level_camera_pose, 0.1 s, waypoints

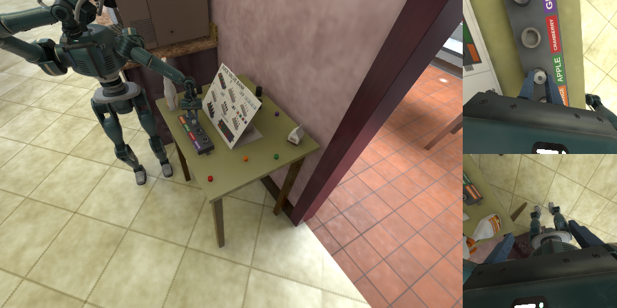R -655 526 962, 0 100 0, -94 0 -33, 110. L -205 836 910, 2 97 -25, -100 0 -8, 22. Base. Camera 907, 1 78 62, 100 -1 0
R336632490500600500406500467110 L449709477502597475400500492022 B500500500

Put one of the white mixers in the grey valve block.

L449710477501597475400500494033 B500501500
